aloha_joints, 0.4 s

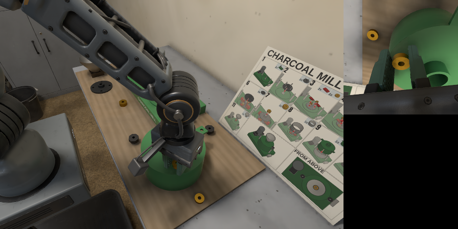R joints 32 15 120 -1 45 -58, 385 -201 132, 0 -1 -100, -44 90 -1, 24. Torso joints 474. Base. Camera 243 -420 521, 37 64 -67, 87 -50 1
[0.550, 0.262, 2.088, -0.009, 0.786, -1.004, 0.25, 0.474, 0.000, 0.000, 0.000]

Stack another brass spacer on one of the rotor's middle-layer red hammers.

[0.222, 0.222, 2.097, 0.002, 0.819, -0.530, 0.00, 0.474, 0.000, 0.000, 0.000]
